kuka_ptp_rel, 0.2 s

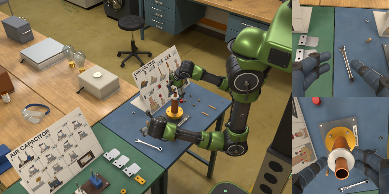R joints -31 11 98 -22 -76 -145, 533 7 1065, -1 1 -100, -100 9 1, 43, tips 0 -31 145, 12 28 146, -12 31 146. L joints 36 -10 116 56 -102 49, 472 320 1083, 64 -6 -77, -9 -100 0, 34, tips 0 27 145, 12 -25 147, -12 -25 146. Torso joints 830. Base. Camera -233 1056 2200, 52 -54 -66, -74 -67 -4

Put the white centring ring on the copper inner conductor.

R: GRIP(57.0)
R: SET_thumb({thumb_x 0.0, thumb_y -7.5, thumb_z 0.0})
R: SET_index({index_x 0.0, index_y 8.4, index_z 0.0})
R: SET_middle({middle_x 0.0, middle_y 6.3, middle_z 0.0})
L: GRIP(34.9)
